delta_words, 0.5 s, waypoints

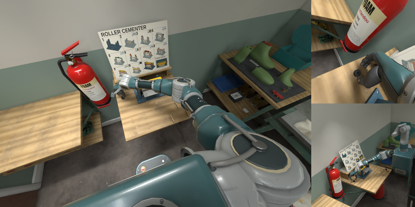R -258 645 457, 1 100 0, -82 0 58, 36, tips 15 21 124, 24 73 125, 6 73 125, -10 40 66, -22 39 60. Base. Head -19 59. Camera 690, 0 86 51, 100 0 0

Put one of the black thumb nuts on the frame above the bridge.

R down 28 tipaway 0 open 1t500500500i500500500m500500500r500500500l500500500 B500500500
